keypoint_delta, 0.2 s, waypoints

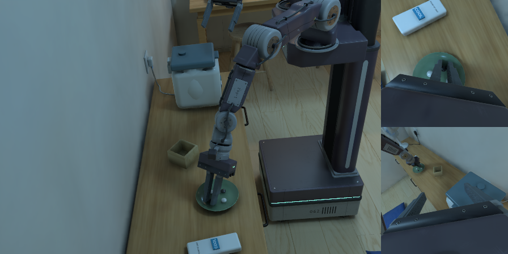R 37 571 1404, -42 66 -62, -84 -2 54, 110. L -46 898 809, -27 88 -39, -82 0 58, 17. Camera 924, -7 60 80, 99 12 0

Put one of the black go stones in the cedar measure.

R500500500500500500500500500 L500500500505499498497499504
